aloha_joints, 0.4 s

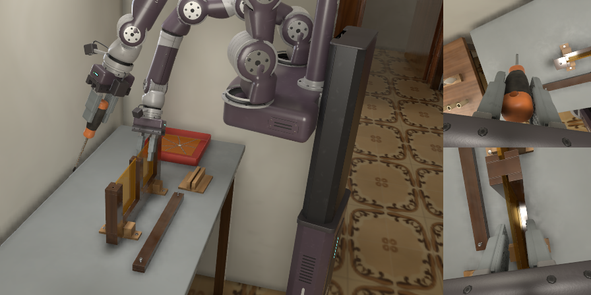R joints -24 68 18 78 69 26 37, 420 71 157, -9 41 -91, 98 19 -1, 26. L joints 34 -1 36 115 0 8 126, 367 393 423, 31 21 -93, -30 -91 -30, 33. Torso joints 936. Base. Camera -326 1354 928, 32 -84 -44, -92 -39 8
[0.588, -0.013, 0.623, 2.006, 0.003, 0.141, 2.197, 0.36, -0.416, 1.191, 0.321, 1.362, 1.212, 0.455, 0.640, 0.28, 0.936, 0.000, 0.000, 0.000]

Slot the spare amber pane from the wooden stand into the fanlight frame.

[0.588, -0.014, 0.623, 2.007, 0.003, 0.140, 2.197, 0.00, -0.418, 1.149, 0.322, 1.397, 1.202, 0.455, 0.653, 0.28, 0.936, 0.000, 0.000, 0.000]
